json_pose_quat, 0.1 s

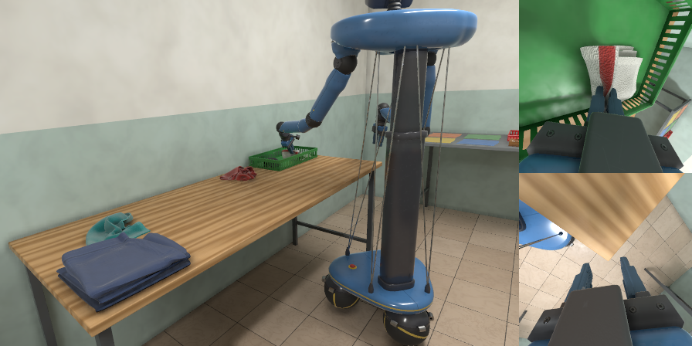R 401 -170 131, 15 4 -99, 99 -1 15, 50. L 664 327 75, 38 -41 -83, 52 -65 56, 10. Base. Camera -1434 937 505, 95 -17 -26, -19 -98 -5
{"right": {"position": [0.401, -0.170, 0.131], "rotation": [0.039, 0.707, 0.703, 0.067], "gripper": 0.050}, "left": {"position": [0.664, 0.327, 0.075], "rotation": [0.271, 0.900, 0.322, 0.115], "gripper": 0.010}, "base": [0.000, 0.000, 0.000]}

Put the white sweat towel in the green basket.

{"left": {"position": [0.656, 0.335, 0.059], "rotation": [0.295, 0.892, 0.319, 0.124], "gripper": 0.006}}
